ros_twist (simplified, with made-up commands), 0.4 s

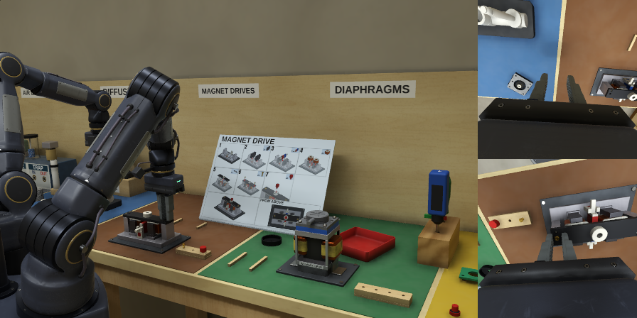R 432 51 88, 0 0 -100, -29 96 0, 15. L 402 400 182, 0 0 -100, 35 -94 0, 35. Base. Camera -184 -1082 499, 60 77 -20, 78 -62 -4

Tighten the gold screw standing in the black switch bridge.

right_twist: {linear: {x: 0.000, y: -0.002, z: 0.000}, angular: {x: 0.00, y: 0.00, z: 0.28}}
right_gripper: {position: 0.001}
left_twist: {linear: {x: 0.000, y: 0.000, z: 0.000}, angular: {x: 0.00, y: 0.00, z: 0.00}}
left_gripper: {position: 0.035}
cmd_vel: {linear: {x: 0.000, y: 0.000}, angular: {z: 0.000}}
